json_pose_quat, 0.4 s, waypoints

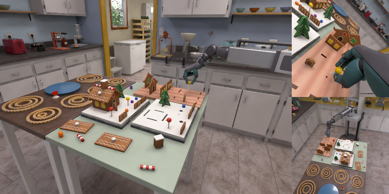R 811 8 105, -1 0 -100, 94 35 -1, 16, tips 15 30 122, 24 60 122, 6 61 123, -8 29 66, -17 31 58. Base. Camera 272 908 452, 66 -63 -41, -69 -73 1
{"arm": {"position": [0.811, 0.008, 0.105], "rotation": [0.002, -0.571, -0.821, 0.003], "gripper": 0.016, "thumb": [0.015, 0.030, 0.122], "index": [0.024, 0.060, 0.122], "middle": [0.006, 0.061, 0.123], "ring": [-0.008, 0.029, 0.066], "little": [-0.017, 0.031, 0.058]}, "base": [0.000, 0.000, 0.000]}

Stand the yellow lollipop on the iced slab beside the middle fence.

{"arm": {"position": [0.782, 0.082, 0.130], "rotation": [0.019, -0.571, -0.820, 0.033], "gripper": 0.001, "thumb": [0.016, 0.040, 0.119], "index": [0.023, 0.057, 0.122], "middle": [0.006, 0.056, 0.121], "ring": [-0.008, 0.029, 0.063], "little": [-0.017, 0.030, 0.059]}}
